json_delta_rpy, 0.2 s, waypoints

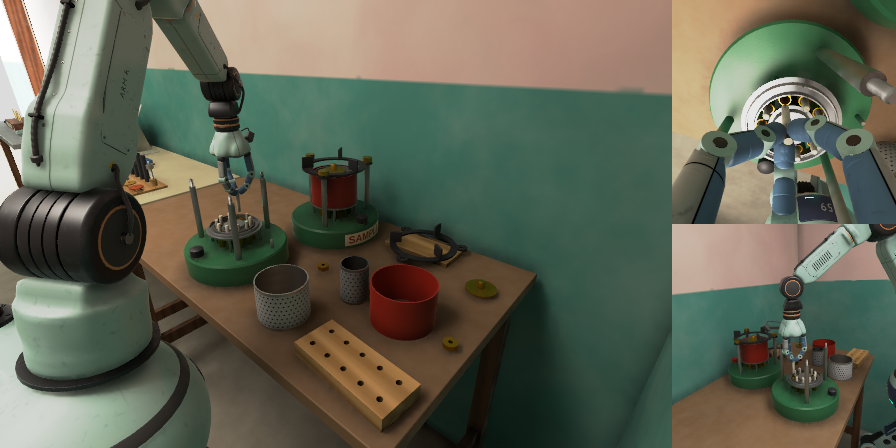R 421 171 184, -1 0 -100, -37 -93 1, 3, tips 0 -7 145, 10 6 146, -8 5 146. Base. Camera -246 -485 506, 79 44 -43, 48 -88 -2

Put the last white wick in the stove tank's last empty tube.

{"arm": {"position": {"x": -0.6, "y": -0.8, "z": -9.3}, "rotation": {"roll": 0.2, "pitch": -0.4, "yaw": -0.1}, "grip": 0.00, "thumb": {"thumb_x": 0.0, "thumb_y": 12.0, "thumb_z": -7.1}, "index": {"index_x": -18.9, "index_y": -9.3, "index_z": -12.0}, "middle": {"middle_x": 17.9, "middle_y": -8.2, "middle_z": -12.0}}, "base": {"forward": 0.3, "left": -0.3, "turn_left": 0.0}}
